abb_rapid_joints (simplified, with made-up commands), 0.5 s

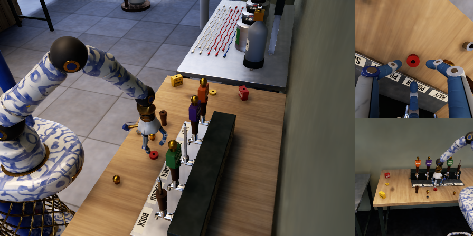R joints -21 44 24 107 -30 35 -26, 407 292 73, 1 0 -100, -1 100 0, 59, tips 0 -38 147, 33 19 147, -33 19 147. Torso joints 572. Base. Camera 816 -451 941, -28 70 -66, 94 33 -4
MoveAbsJ [-21.0,44.2,24.5,106.9,-30.4,34.9,-26.2], v10, fine, tool0;
g_MoveTo 59.4;
Set_thumb [0.0,-37.7,146.7];
Set_index [32.6,19.0,146.6];
Set_middle [-32.7,18.8,147.0];
Set_torso [571.6];
Set_base [0.0,0.0,0.0];

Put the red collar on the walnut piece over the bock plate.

MoveAbsJ [-21.7,46.1,23.2,106.5,-31.1,33.4,-25.3], v20, fine, tool0;
g_MoveTo 53.8;
Set_thumb [0.0,-34.2,146.2];
Set_index [28.6,16.6,146.1];
Set_middle [-27.7,16.3,146.0];
Set_base [-0.1,-0.1,0.0];
